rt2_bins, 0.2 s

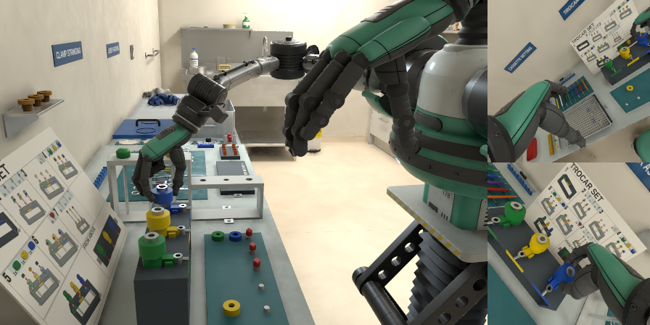R 551 -113 162, 0 1 -100, 94 35 0, 33, tips 13 23 124, 24 71 125, 6 71 125, -10 43 56, -22 42 51. L 324 275 378, 0 0 -100, -100 0 0, 96, tips 15 12 123, 21 -106 124, 4 -106 125, -13 -107 122, -28 -104 102. Base. Camera 476 653 483, -11 -94 -32, -99 11 2

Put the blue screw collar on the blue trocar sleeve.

0 128 128 128 128 128 49 206 129 130 127 128 127 128 128 127 128 128 128 128 128 128 128 128 128 128 128 128 128 0 128 128 128 128 128 128 128 128 128 128 128 128 128 128 128 128 128 128
